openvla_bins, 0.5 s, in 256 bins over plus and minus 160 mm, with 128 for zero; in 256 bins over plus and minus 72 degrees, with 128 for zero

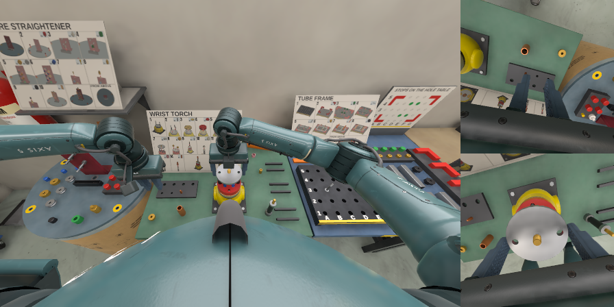R -4 63 536, 1 66 75, 100 -1 0, 91. L -237 100 476, 0 66 76, -100 5 -5, 24. Base. Head 0 49. Camera 646, 0 -66 -75

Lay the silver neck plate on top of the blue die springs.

127 134 133 130 128 128 188 128 128 128 128 128 128 55 128 128 128 128 128
